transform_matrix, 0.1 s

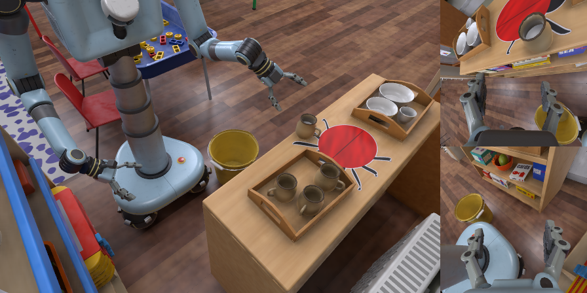R 289 -162 570, 42 63 -66, 70 -68 -20, 104. L 483 404 798, 53 47 -70, -5 -81 -58, 97. Camera 936 -272 1416, -52 41 -75, 63 78 -1
right matrix: 0.573 0.703 0.421 0.289 0.378 -0.682 0.626 -0.162 0.727 -0.200 -0.657 0.570; gripper: 0.104
left matrix: 0.845 -0.047 0.533 0.483 -0.342 -0.814 0.470 0.404 0.412 -0.579 -0.703 0.798; gripper: 0.097

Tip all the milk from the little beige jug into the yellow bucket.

left matrix: 0.830 0.208 0.518 0.510 -0.047 -0.899 0.436 0.384 0.556 -0.386 -0.736 0.802
